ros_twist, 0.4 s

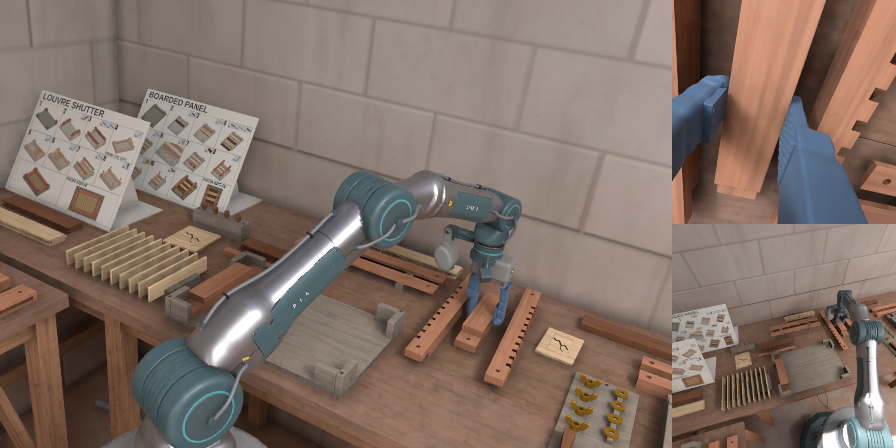R 590 -444 28, 0 0 -100, 33 94 0, 44. Base. Camera -662 -289 761, 90 13 -42, 18 -98 10

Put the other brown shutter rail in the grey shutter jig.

twist: {linear: {x: -0.033, y: 0.044, z: 0.175}, angular: {x: 0.00, y: 0.00, z: 0.00}}
gripper: {position: 0.033}
cmd_vel: {linear: {x: 0.000, y: 0.000}, angular: {z: 0.000}}
